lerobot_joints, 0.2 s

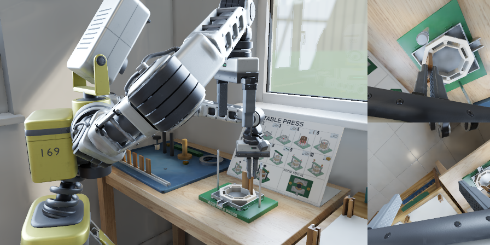R joints 147 62 -108 104 -55 115 -134, 330 -300 404, 0 0 -100, 0 100 0, 110. L joints 89 1 -96 48 -88 85 -64, 561 15 112, 1 1 -100, -93 36 -1, 7. Torso joints 348. Base. Camera 42 -881 535, 28 93 -22, 96 -29 -2
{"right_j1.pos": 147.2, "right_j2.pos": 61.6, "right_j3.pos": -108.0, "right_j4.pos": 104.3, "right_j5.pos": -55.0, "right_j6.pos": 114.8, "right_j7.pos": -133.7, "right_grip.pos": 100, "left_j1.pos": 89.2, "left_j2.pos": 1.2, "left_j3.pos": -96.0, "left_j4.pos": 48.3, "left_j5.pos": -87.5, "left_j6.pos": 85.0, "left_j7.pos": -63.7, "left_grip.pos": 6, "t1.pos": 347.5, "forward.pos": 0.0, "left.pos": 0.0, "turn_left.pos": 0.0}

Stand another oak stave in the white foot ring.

{"right_j1.pos": 147.2, "right_j2.pos": 61.6, "right_j3.pos": -108.0, "right_j4.pos": 104.3, "right_j5.pos": -55.0, "right_j6.pos": 114.8, "right_j7.pos": -133.7, "right_grip.pos": 100, "left_j1.pos": 88.8, "left_j2.pos": 1.7, "left_j3.pos": -95.7, "left_j4.pos": 48.3, "left_j5.pos": -87.2, "left_j6.pos": 84.6, "left_j7.pos": -64.2, "left_grip.pos": 0, "t1.pos": 347.5, "forward.pos": 0.0, "left.pos": 0.0, "turn_left.pos": 0.0}
